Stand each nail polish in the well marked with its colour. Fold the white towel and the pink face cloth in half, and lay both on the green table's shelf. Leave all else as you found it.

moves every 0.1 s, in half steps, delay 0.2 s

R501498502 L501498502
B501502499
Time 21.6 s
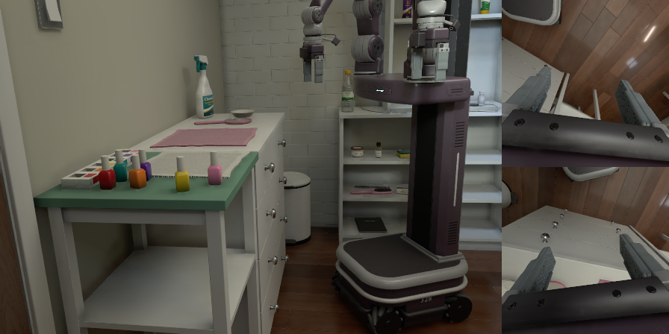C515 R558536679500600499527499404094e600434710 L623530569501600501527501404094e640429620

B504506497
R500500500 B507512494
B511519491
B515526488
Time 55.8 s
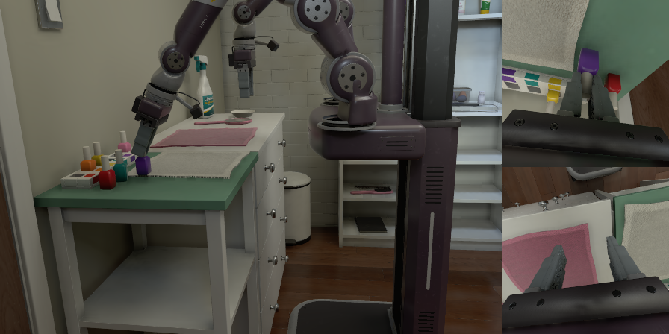C515 R497537586500600499485499401060e554442594 L436556503458590505490500401016e511454502

L467438560
L453470582500502500500
L446492593
L446500599500502500500
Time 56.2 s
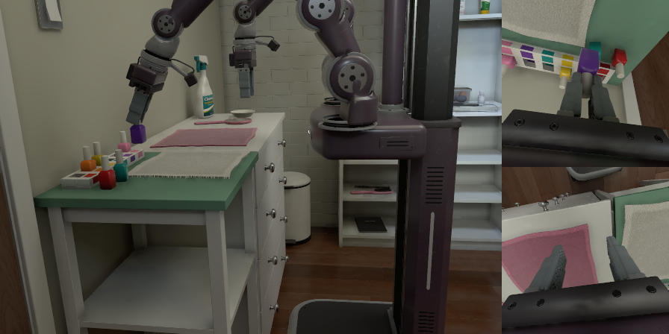C515 R498537586500600499485499401060e554442594 L431540511458591504489500401016e513453506

L446502599
L446506599501504502500
L446514595
L453534574
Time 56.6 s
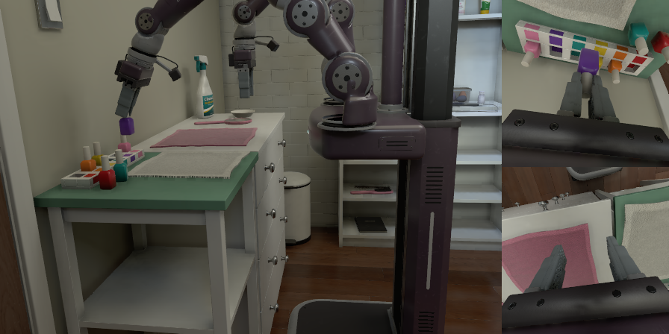C515 R497537587500600499485499401060e554442594 L418541532459591504488499401016e502461516

L463556550
L474560526
L486552510
L494530502
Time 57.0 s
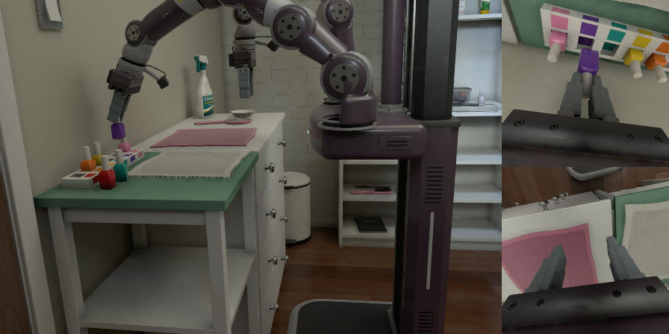C515 R497537587500600499485499401060e554442594 L408550546459591504487499401016e493473523

hold
hold
hold
hold
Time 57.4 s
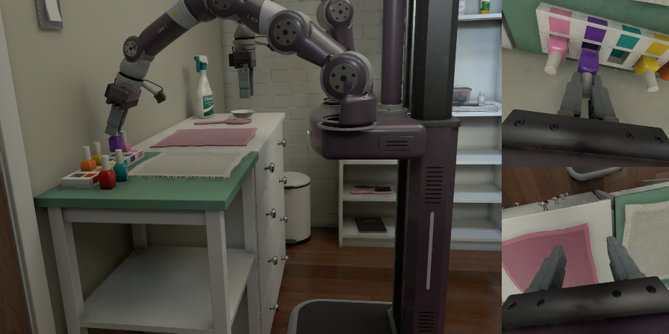C515 R497537587500600499485499401060e554442594 L407555546458591505487499401016e492476524

hold
hold
L504498499
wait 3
L499506498
L499512498
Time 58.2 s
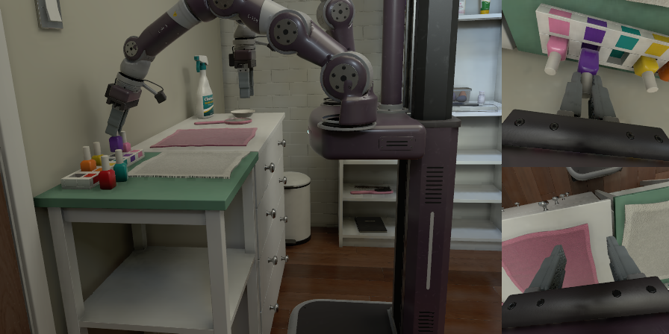C515 R497537587500600499485499401060e554442594 L407555546458591505487499401016e492475524

L499516498
L501518498
L502522499
L502522499
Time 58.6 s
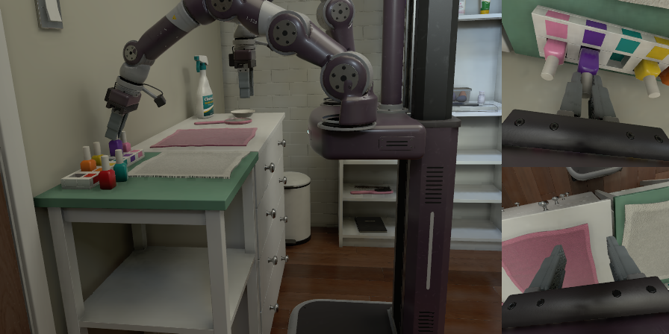C515 R497537587500600499485499401060e554442594 L407559546458591505487499401016e491477524

L502514499
hold
hold
L502496499500500500515
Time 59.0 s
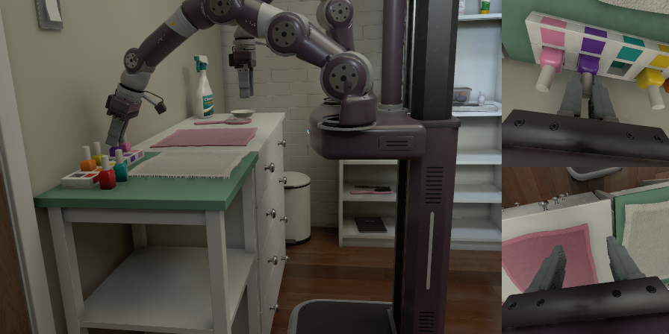C515 R497537587500600499485499401060e554442594 L407562546458591505487499401016e490479524

L504490501500500500519
L512464499
L521440492500500500503
L533432470500496500500
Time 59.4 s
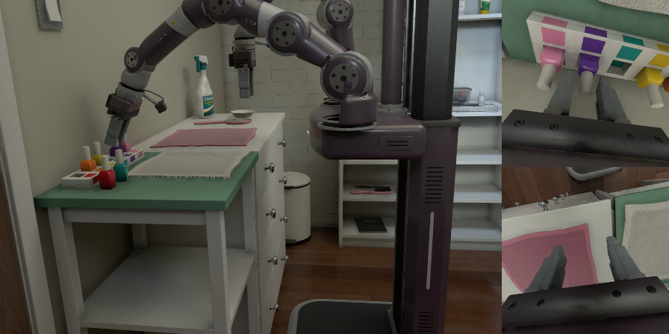C515 R497538587500600499485499401060e554442594 L408559546458591505487499401035e491476524

L542442444500490500500
L545464420500484500500
L545488406502482499500
L545498397499480498500
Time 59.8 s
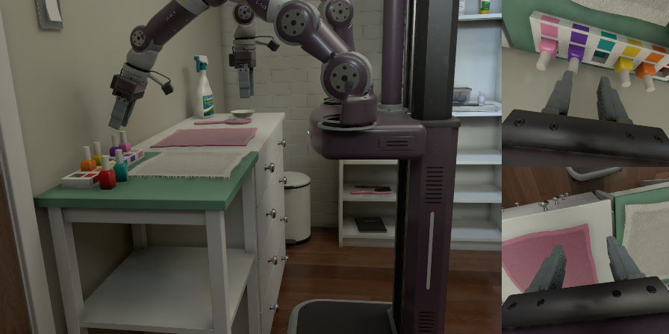C515 R498537587500600499485499401060e554442594 L415548535457590503493500400038e500464518

L544500400499480498500
L542504402499478498500
L538510410499480498500
L520520434500486500500
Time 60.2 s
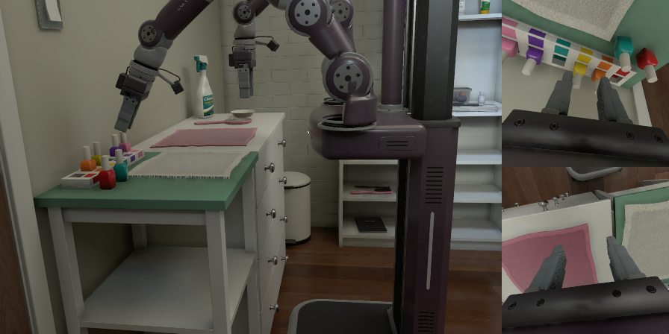C515 R497537587500600499485499401060e554442594 L425548514458591497508501400038e506457509

L505526461
L499518484
L501504496
hold
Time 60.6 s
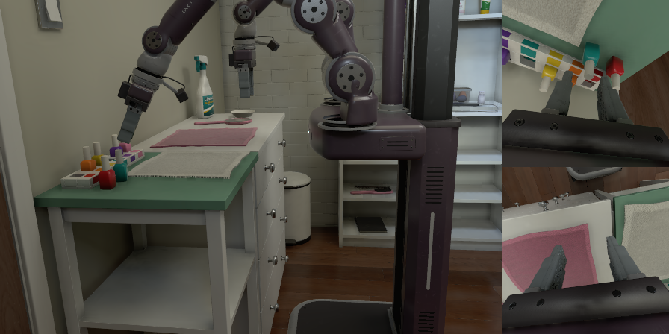C515 R497537586500600499485499401060e554442594 L427553505458591495514501401038e506458505

hold
hold
hold
hold
L501498502
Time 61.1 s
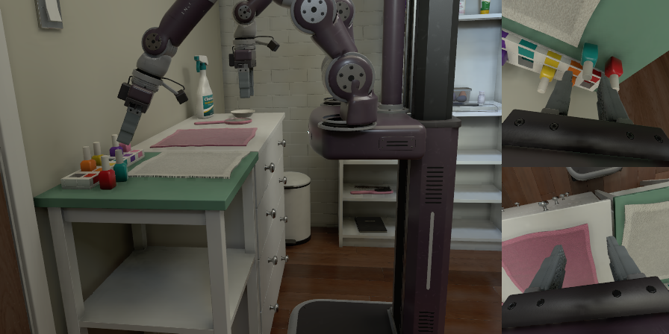C515 R497537586500600499485499401060e554442594 L427553505458591495514501401038e506458505

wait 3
L497510497
L490524495498500501496
L484536494
L484542494
